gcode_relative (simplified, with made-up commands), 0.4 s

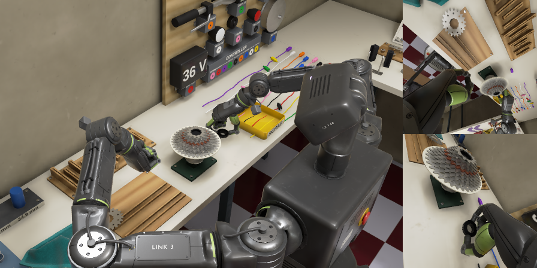R 495 -287 38, -1 0 -100, 76 66 -1, 22, tips 17 22 107, 17 71 108, 6 45 63, -10 43 56, -22 42 51. L 468 65 226, -2 -98 -20, 11 -20 97, 0, tips 33 -78 94, 29 -110 121, 5 -40 64, -10 -38 59, -22 -38 55. Base. Camera -211 768 1067, 47 -62 -63, -77 -64 5

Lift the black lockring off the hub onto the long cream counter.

T1 G91 G1 X0.0 Y0.1 Z-32.9 A0.3 B-0.1 C-0.7 S6.6
